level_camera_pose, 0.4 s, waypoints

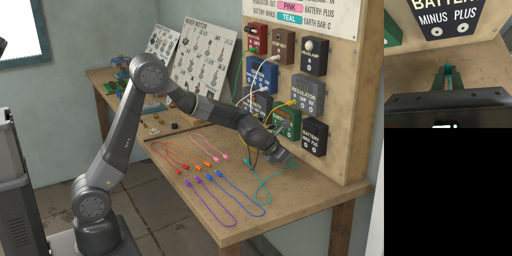R 305 702 1179, 67 71 24, 35 -1 -94, 13. Base. Camera 1541, -3 42 91, 100 6 0
R576675545567571524535499406013 B500500500

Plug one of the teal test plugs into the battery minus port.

R574661545564571529542499409000
